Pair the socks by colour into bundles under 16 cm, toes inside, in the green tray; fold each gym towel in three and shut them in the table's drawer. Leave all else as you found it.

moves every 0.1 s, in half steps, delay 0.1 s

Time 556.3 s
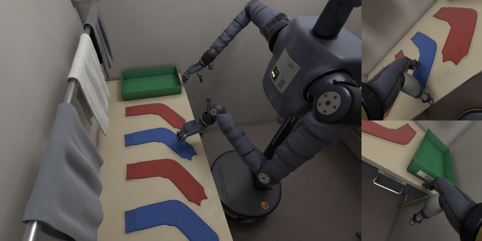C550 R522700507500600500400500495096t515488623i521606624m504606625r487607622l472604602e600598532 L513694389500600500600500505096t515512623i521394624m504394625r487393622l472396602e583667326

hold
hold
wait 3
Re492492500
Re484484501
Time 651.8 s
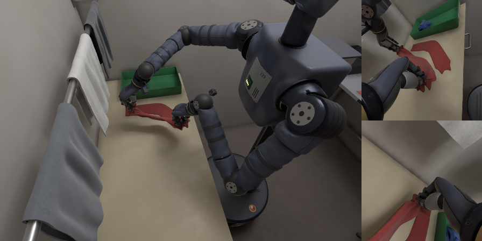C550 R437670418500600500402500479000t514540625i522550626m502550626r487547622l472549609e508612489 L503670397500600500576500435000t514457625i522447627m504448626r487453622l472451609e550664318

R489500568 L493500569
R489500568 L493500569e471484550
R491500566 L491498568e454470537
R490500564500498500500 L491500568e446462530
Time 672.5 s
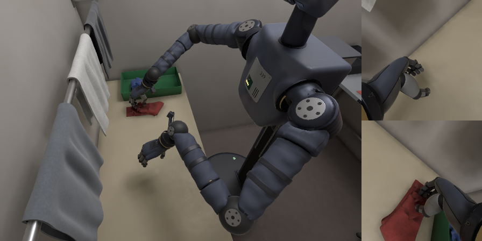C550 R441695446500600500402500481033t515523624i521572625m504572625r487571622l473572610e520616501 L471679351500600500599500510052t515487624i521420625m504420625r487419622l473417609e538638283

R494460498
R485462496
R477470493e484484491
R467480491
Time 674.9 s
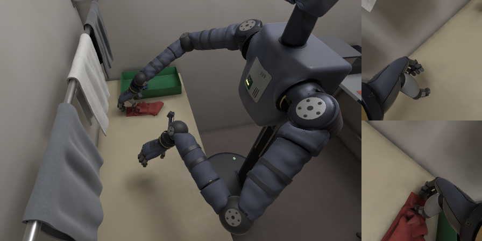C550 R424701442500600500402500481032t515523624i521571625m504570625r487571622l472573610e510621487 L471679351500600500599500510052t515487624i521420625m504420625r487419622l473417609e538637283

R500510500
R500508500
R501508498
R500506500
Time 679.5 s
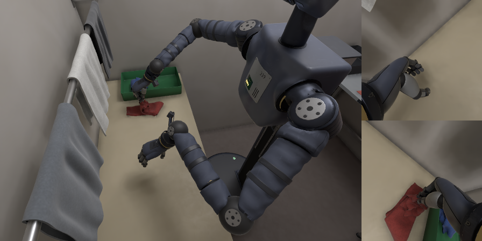C550 R445685446500600500402500481000t514544625i522552626m502550626r487547622l472549609e523611505 L471679351500600500599500510052t515487624i521420625m504420625r487419622l473417609e538638283

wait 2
R504500501
R508500500
R516502503
R526502503
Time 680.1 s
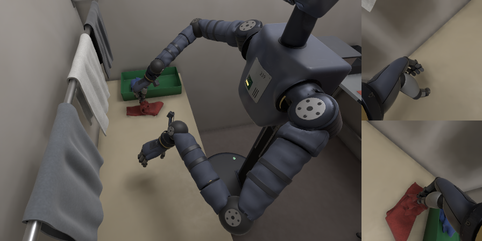C550 R447685446500600500402500481000t514544625i522552626m502550626r487547622l472549609e524611506 L471679351500600500599500510052t515487624i521420625m504420625r487419622l473417609e537638283

R532506505
R536508506
R538512507
R536514504
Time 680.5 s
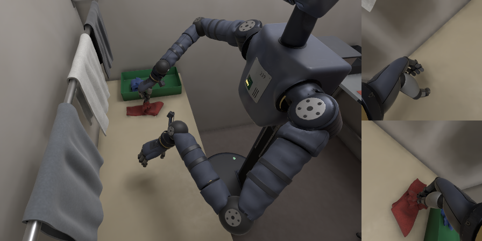C550 R454686448500600500402500481000t514544625i522552626m502550626r487547622l472549609e528610509 L471679351500600500599500510052t515487624i521420625m504420625r487419622l473417609e538638283

R534518504
R532522505
R530526504
R526528505
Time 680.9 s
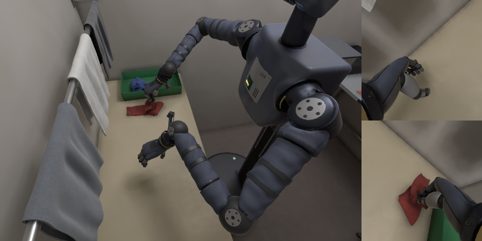C550 R461691449500600500402500481000t514544625i522552626m502550626r487547622l472549609e532611511 L471679351500600500599500510052t515487624i521420625m504420625r487419622l473417609e537638283

R522528504
R518526503
R512520501
R508512500
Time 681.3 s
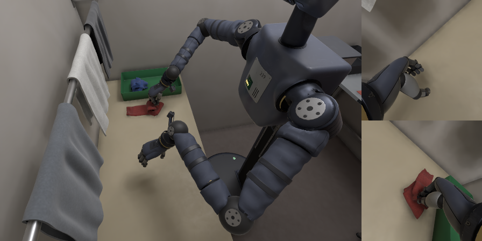C550 R466697450500600500402500481000t514544625i522552626m502550626r487547622l472549609e534613512 L471679351500600500599500510052t515487624i521420625m504420625r487419622l473417609e537638283

R504506499
R500502500
hold
hold
hold
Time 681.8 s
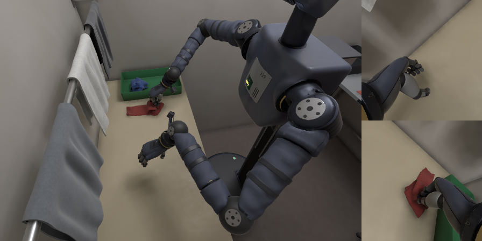C550 R466698450500600500402500481000t514544625i522552626m502550626r487547622l472549609e534613512 L471679351500600500599500510052t515487624i521420625m504420625r487419622l473417609e537638283

Rt504531485i497483492m502491495r500503500l499503501
Rt502510495i499500499m501502498r500506499l499509501
Rt500490499i497510500m501510499r499515500l500515501
Rt500485499i496511499m502512499r500511500l500514500
Rt501483500i497510499m502511500r501509500l501508499
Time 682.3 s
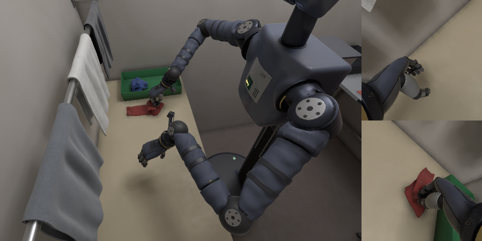C550 R466698450500600500402500481000t514543624i523556626m503555625r487554621l472558610e534613512 L471679351500600500599500510052t515487624i521420625m504420625r487419622l473417609e537638283

Rt500491500i499508499m501508499r501505500l501503499
Rt500498500i500502500m501505499
Rl500501500
hold
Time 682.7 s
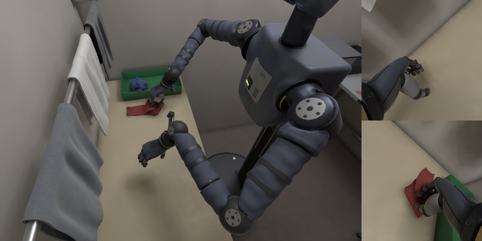C550 R466698450500600500402500481023t515528624i521565625m505567624r488564622l473566609e534613512 L471679351500600500599500510052t515487624i521420625m504420625r487419622l473417609e537638283

Rt500501500m500499501
Rm499499501
Rm499498501
hold
Rm500498500
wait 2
R500494500t500493500i500507500m500507500r500507500l500507500
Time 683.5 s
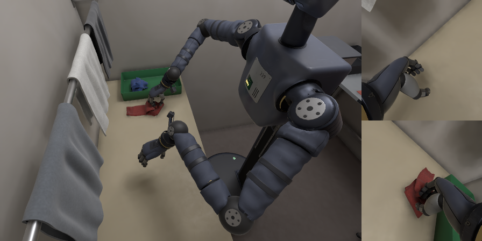C550 R466698450500600500402500481019t515530624i521564625m504564625r488564622l472566609e534613512 L471679351500600500599500510052t515487624i521420625m504420625r487419622l473417609e537638283

R500484500t500486500i500514500m500514500r500511500l500513500
R500470500m500512500r500511500
R498458499r500508500l500507500
R486454498
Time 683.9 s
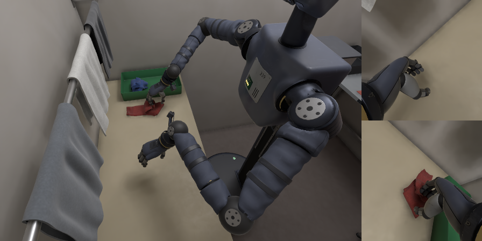C550 R466693450500600500402500481045t515517624i521577625m504577625r488576622l472578609e535612513 L471679351500600500599500510052t515487624i521420625m504420625r487419622l473417609e537638283

R472454496e488480499
R457464492
R445476490
R440488491
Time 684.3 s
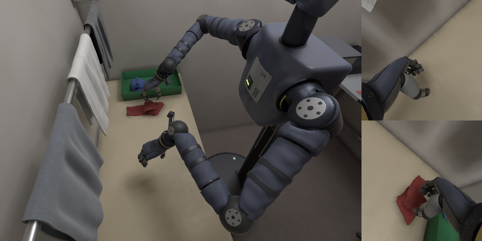C550 R459684448500600500402500481047t515516624i521578625m504578625r488578622l472580609e532608512 L471679351500600500599500510052t515487624i521420625m504420625r487419622l473417609e538637283

R438494490
R439500489
R439504489
R441508489
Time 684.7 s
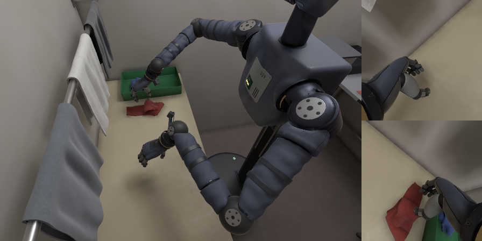C550 R445684446501600500402501481047t515516624i521578625m504578625r488578622l472580609e524611506 L471679351500600500599500510052t515487624i521420625m504420625r487419622l473417609e538638283

R443512490e462506466
R449514489
R457514492
R470512496
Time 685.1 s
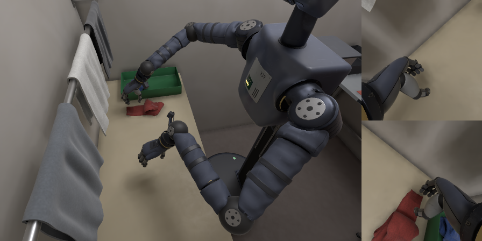C550 R433686444501600500402501481047t515516624i521578625m504578625r488578622l472580609e516613499 L471679351500600500599500510052t515487624i521420625m504420625r487419622l473417609e538638283

R482508497
hold
hold
hold
R500506500t500504500i500497500m500497500r500497500l500497500
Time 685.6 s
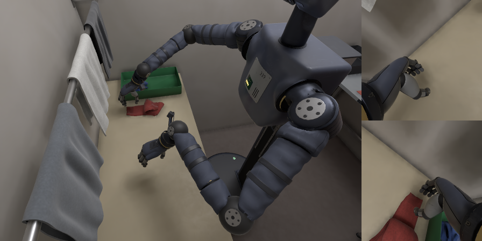C550 R429688443500600500402500481047t515516624i521578625m504578625r488578622l472580609e513614495 L471679351500600500599500510052t515487624i521420625m504420625r487419622l473417609e538638283

R498514499t500505500i500495500m500495500r500495500l500495500
R496528499
R496538499t500508499i500497500m500498500
R496542499t500501500i500499500
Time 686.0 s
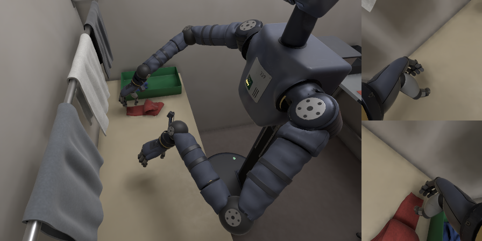C550 R429691443500600500402500481039t515520624i521574625m504574625r488574622l472576609e513616494 L471679351500600500599500510052t515487624i521420625m504420625r487419622l473417609e538638283

R496538501t500507499i500496500m500497500
R498528499t500497501i500501500m499500500
R498518499i500501500m500501500
R498512499
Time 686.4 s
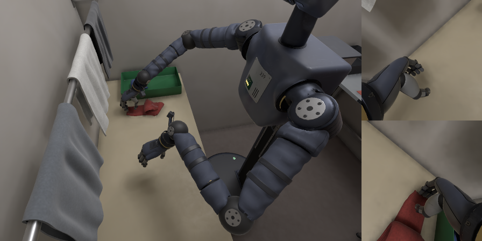C550 R428699443500600500402500481031t515525624i521571625m504572625r488574622l472575609e512620491 L471679351500600500599500510052t515487624i521420625m504420625r487419622l473417609e538638283

R501510498
R500510500
R500510500
R500510500
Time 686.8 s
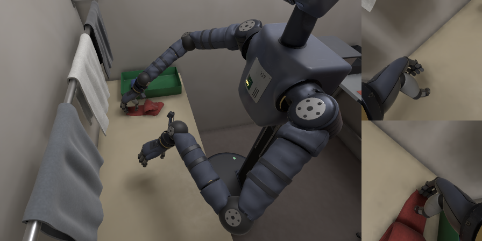C550 R428702443500600500402500481037t515521625i521573625m504573625r488574622l472575609e512621490 L471679351500600500599500510052t515487624i521420625m504420625r487419622l473417609e538638283

R500508500
R502506501
R502502501
hold
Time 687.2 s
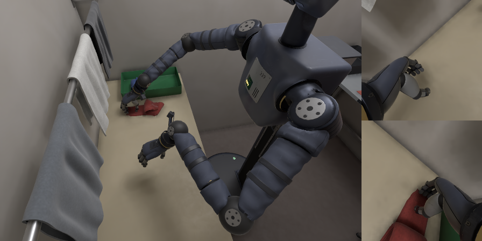C550 R428704443500600500402500481037t515521625i521573625m504573625r488574622l472575609e512622489 L471679351500600500599500510052t515487624i521420625m504420625r487419622l473417609e538638283

hold
Rt500505500i500497500m500496500r500496500l500496500
R502500501t500506500i500496500m500495500r500495500l500495500
Ri500496500m500495500r500495500l500495500
R504502501t500505500i500496500m500495500r500495500l500495500
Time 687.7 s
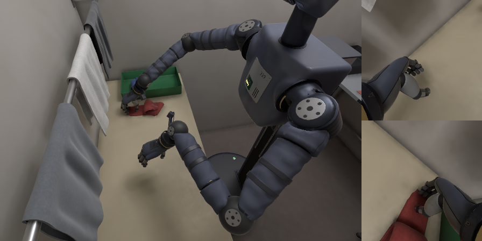C550 R428704443500600500402500481031t515524625i521570625m504570625r488570622l472572609e512622489 L471679351500600500599500510052t515487624i521420625m504420625r487419622l473417609e538638283

Rt500505500i500496500m500495500r500495500l500495500
R502500501t500505500i500496500m500495500r500495500l500495500
R502502501t500505500i500496500m500495500r500495500l501495500
R504502501t500505500i500496500m500495500r500495500l501495500
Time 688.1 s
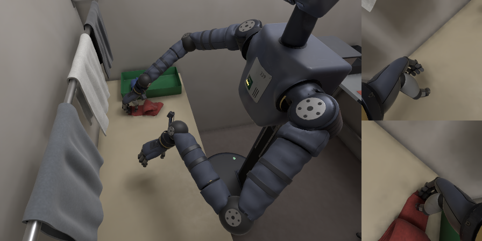C550 R429704443500600500402500481020t515530625i521565625m504564625r488564622l472566609e512622490 L471679351500600500599500510052t515487624i521420625m504420625r487419622l473417609e538638283

Rt500505499i500496500m500495500r500495500l500495500
R502502501t500506499i500496500m500495500r500495500l500495500
R502502501t500505500i500496500m500495500r500495500l500495500
Ri500496500m500495500r500495500l500495500
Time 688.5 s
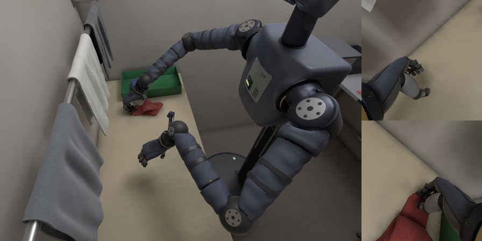C550 R429704443500600500402500481009t515535624i521560625m504558625r488558622l472559609e513622490 L471679351500600500599500510052t515487624i521420625m504420625r487419622l473417609e538638283

R504502501t500504500i500496500m500495500r500494500l500495500
Rt500506500i500495500m500495500r500494500l500495500
Rt500506500i500495500m500494500r500494500l500494500
Rt500508499i500494499m500494499
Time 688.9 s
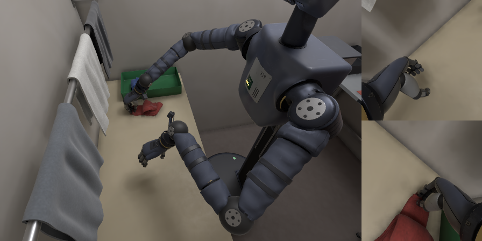C550 R430704443500600500402500481001t515539625i521556626m504553626r487551622l472553609e513622491 L471679351500600500599500510052t515487624i521420625m504420625r487419622l473417609e538638283

Rt500503499i500493499m500498499
Ri500493498
R502504501i500492498
Rt501519493i499492496m500494497
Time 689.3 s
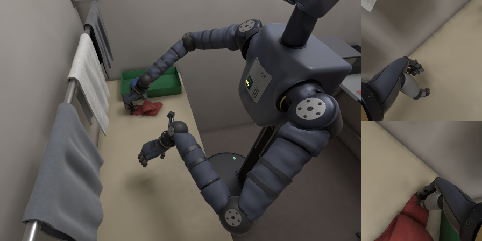C550 R430704443500600500402500481000t515538626i521553626m504552626r487547622l472549609e513622491 L471679351500600500599500510052t515487624i521420625m504420625r487419622l473417609e538638283

Rt503532486i498485493m501490495
R502498501t505542478i497480489m501487493
R504492501i497479490
R506482500
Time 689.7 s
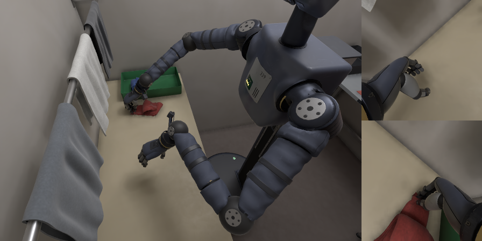C550 R430704444500600500402500481000t515540625i523552626m506551626r487547622l472548609e513622491 L471679351500600500599500510052t515487624i521420625m504420625r487419622l473417609e538638283

R508472500t504539479e502482513
R514466502e505476518
R520464504
R523464507
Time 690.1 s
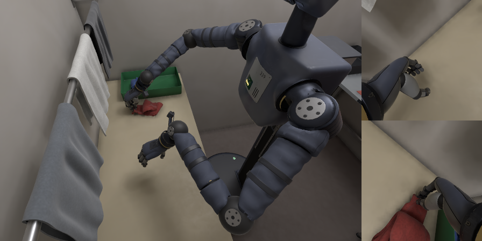C550 R432698444500600500402500481000t516540625i522553626m508552626r487547622l472548609e514619494 L471679351500600500599500510052t515487624i521420625m504420625r487419622l473417609e538637283

R526466505
R530470504
R532474505
R534476506
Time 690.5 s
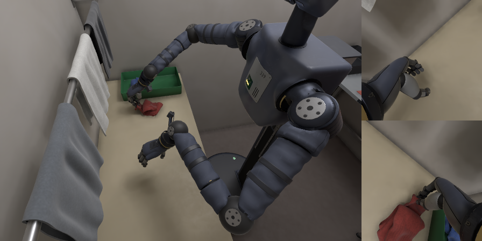C550 R438691445500600500402500481000t516540625i522553626m508552626r487547622l472548609e519615500 L471679351500600500599500510052t515487624i521420625m504420625r487419622l473417609e538637283

R536480506
R540486507
R541492508
R541500508
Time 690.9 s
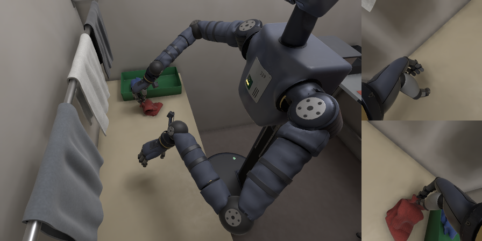C550 R446686446500600500402500481000t516540625i522553626m508552626r487547622l472548609e524612505 L471679351500600500599500510052t515487624i521420625m504420625r487419622l473417609e538637283

R540506507
R540508507
R540512507
R538518507
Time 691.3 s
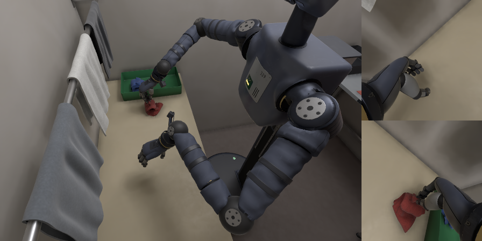C550 R455687448500600500402500481000t516540625i522553626m508552626r487547622l472548609e530611510 L471679351500600500599500510052t515487624i521420625m504420625r487419622l473417609e538637283

R534524506
R527526506
R519524506
R512520503
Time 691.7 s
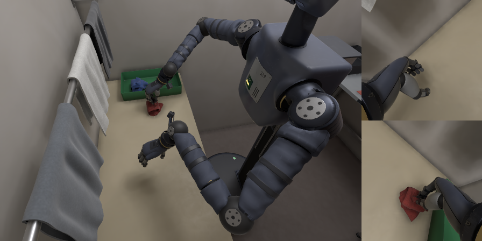C550 R462692450500600500402500481000t516540625i522553626m508552626r487547622l472548609e534612512 L471679351500600500599500510052t515487624i521420625m504420625r487419622l473417609e538637283

R508512500
R504506499
hold
hold
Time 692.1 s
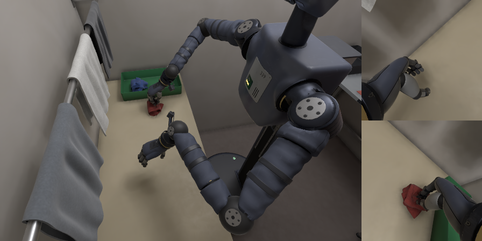C550 R464695450500600500402500481000t516540625i522553626m508552626r487547622l472548609e534613512 L471679351500600500599500510052t515487624i521420625m504420625r487419622l473417609e538637283

R502502501
R502504501t503533483i498483492m497490494r500503500l500503500
R502504501t501514493i499496497m497500497r499511501l499507500
R504504501t500495498i501507499m497509499r500513500l500514500
R504506501t500489500i502511500m499511500l500514500
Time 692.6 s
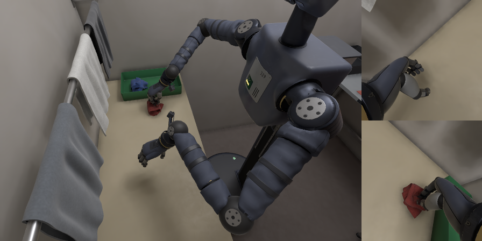C550 R465695450500600500402500481000t515541625i519555626m505553626r487551622l472551609e534613512 L471679351500600500599500510052t515487624i521420625m504420625r487419622l473417609e538637283

Rt500487501i501509500m499511501r501508499l501509500
R502502501t500492501i501507500m499505501l501505500
Rt500498500m500501500
Ri500502500
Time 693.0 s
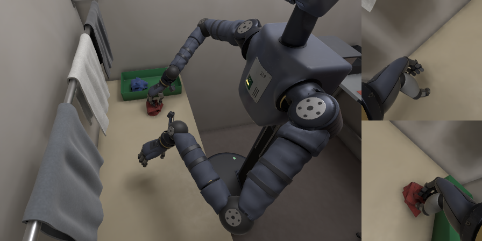C550 R465696450500600500402500481020t515529625i521565625m504564625r488563621l472565609e535613512 L471679351500600500599500510052t515487624i521420625m504420625r487419622l473417609e538637283

hold
Rt500497500i499503500m500503500r500504500l500503500
R500498500t500489500i499513500m500513500r500511500l500511500
R500494500t500481500i499523499m500519500r500514501l499519500
R500486500t500482500i500524498m500521499r500518500l500517500e496488501
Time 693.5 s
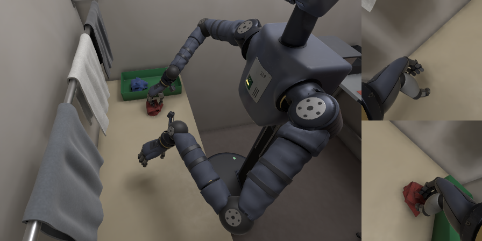C550 R465696450500600500402500481029t515526625i521570625m504568625r488568621l473571610e535613512 L471679351500600500599500510052t515487624i521420625m504420625r487419622l473417609e538637283

R500476500t500489500i500518498m500511500
R498470499i500501500m500503500
R498466499i500493502
R493466496i500492502
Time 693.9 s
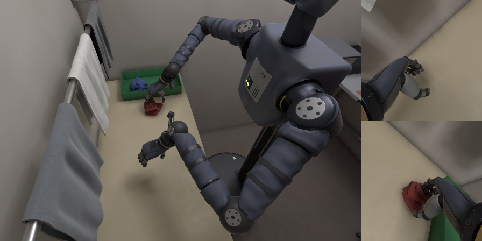C550 R465691450500600500402500481067t515508625i521594624m504587625r488586621l472588609e535610513 L471679351500600500599500510052t515487624i521420625m504420625r487419622l473417609e538638283

R485470494
R481476493
R479482494
R483488495
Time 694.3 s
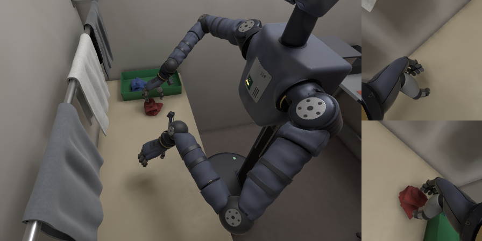C550 R462685449500600500402500481063t515508625i521586626m504586625r488586621l473588610e534608513 L471679351500600500599500510052t515487624i521420625m504420625r487419622l473417609e538638283

R489492495
hold
hold
hold
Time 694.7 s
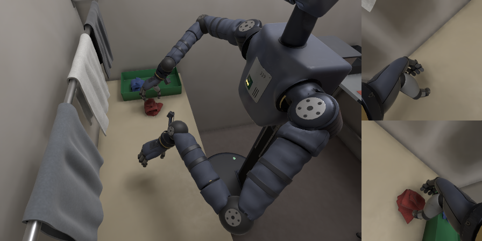C550 R460683448500600500402500481063t515508625i521586626m504586625r488586621l473588610e532608512 L471679351500600500599500510052t515487624i521420625m504420625r487419622l473417609e538638283

R500502500t500492500i500507500m500508500r500508500l500507498
R498502499500502500500t500484500i500516500m500516500r500512500l500512495
R495504496500506500500t500481498i500518498m500519500r500515500l500514494
R493508496500508500500t500488498l499510495
R495512496500508500500r500507500
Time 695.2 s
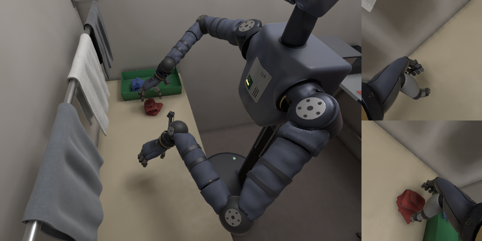C550 R459684448500600500401500483094t515493624i521603625m504601626r488598622l472599605e532609512 L471679351500600500599500510052t515487624i521420625m504420625r487419622l473417609e538638283

R495514496500508500500r500505500l500502499
R497518497500508500500
R499522498500508500500
R500524500
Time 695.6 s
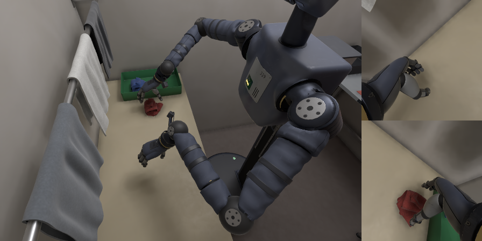C550 R458687447500600500401500489096t515488623i520602625m504606625r488607621l472605602e530612510 L471679351500600500599500510052t515487624i521420625m504420625r487419622l473417609e538638283

R500528500
R500530500
R500528500
R500526500
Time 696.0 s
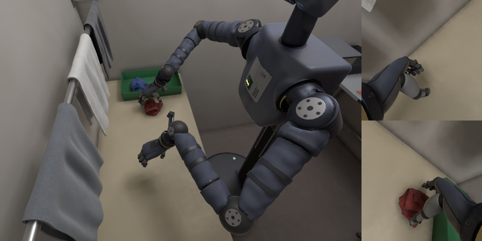C550 R458693447500600500400500491096t515488623i520602625m504606625r488607621l472604602e529615508 L471679351500600500599500510052t515487624i521420625m504420625r487419622l473417609e538638283

R502522501
R502516501
R500510500
R500508500
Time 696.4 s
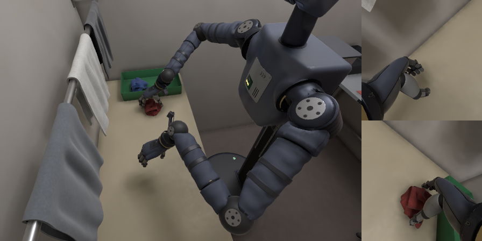C550 R458698447500600500400500491096t515488623i520602625m504606625r488607621l472604602e529617507 L471679351500600500599500510052t515487624i521420625m504420625r487419622l473417609e538638283

R500510500
R500512500
R500510500
R500510500e495500496
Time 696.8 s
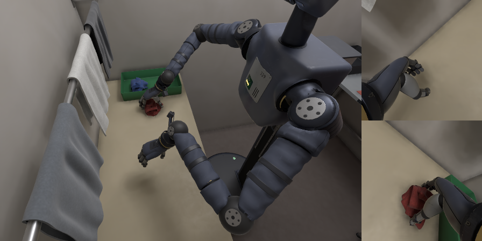C550 R458700447500600500400500491096t515488623i520602625m504606625r488607621l472604602e529618507 L471679351500600500599500510052t515487624i521420625m504420625r487419622l473417609e538638283

R500510500
R500510500
R501510498
R501506498
